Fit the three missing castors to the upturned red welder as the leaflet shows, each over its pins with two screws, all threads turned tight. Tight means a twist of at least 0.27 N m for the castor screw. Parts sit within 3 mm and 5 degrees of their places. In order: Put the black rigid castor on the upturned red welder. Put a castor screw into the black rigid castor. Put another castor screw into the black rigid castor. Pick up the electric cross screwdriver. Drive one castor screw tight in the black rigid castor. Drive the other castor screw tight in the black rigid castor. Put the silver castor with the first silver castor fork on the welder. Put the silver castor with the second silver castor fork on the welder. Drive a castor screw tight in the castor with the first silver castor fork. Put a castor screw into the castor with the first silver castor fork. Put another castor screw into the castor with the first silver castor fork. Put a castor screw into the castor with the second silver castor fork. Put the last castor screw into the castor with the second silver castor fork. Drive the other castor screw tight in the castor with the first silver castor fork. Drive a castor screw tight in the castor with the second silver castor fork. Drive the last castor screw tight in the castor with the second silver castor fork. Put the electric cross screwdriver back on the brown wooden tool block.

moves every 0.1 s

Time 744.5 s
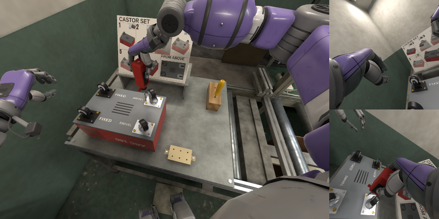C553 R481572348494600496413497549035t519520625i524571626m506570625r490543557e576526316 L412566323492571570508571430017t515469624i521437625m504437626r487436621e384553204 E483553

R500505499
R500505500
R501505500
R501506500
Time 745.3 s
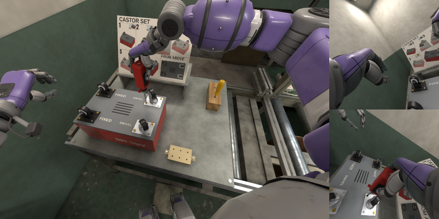C553 R480573348493600497413496549035t519520624i524571626m506570625r490543557e576527316 L412566323492571570508571430017t515469624i521437625m504437626r487436621e384553205 E483553

R501505500
hold
hold
hold
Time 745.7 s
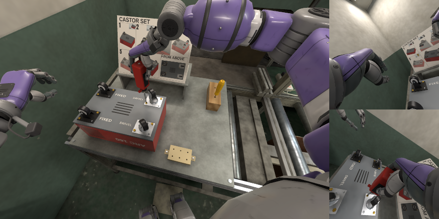C553 R480573348494600496413496549035t519520624i524571626m506570625r490543557e576527316 L412566323492571570508571430017t515469624i521437625m504437626r487436621e384553205 E483553

hold
hold
R501505500
hold
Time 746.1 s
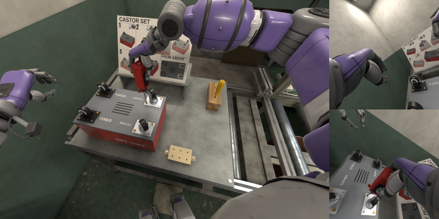C553 R480574348494600497413496549035t519520624i524571626m506570625r490543557e576527316 L412566323492571570508571430017t515469624i521437625m504437626r487436621e384553205 E483553

hold
hold
R501505500
hold
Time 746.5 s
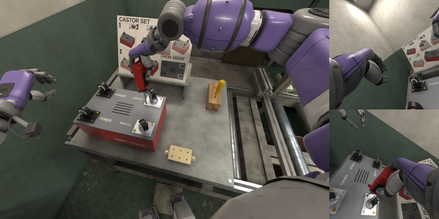C553 R481574348494600497413496549035t519520624i524571626m506570625r490543557e576527316 L412566323492571570508571430017t515469624i521437625m504437626r487436621e384553205 E483553

hold
R500505500
hold
hold
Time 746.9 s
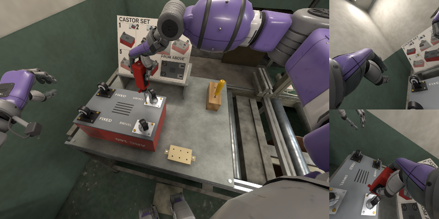C553 R480574348494600497413496549035t519520624i524571626m506570625r490543557e576527316 L412566323492571570508571430017t515469624i521437625m504437626r487436621e384553205 E483553

R501506500
hold
hold
R501505500499501499500
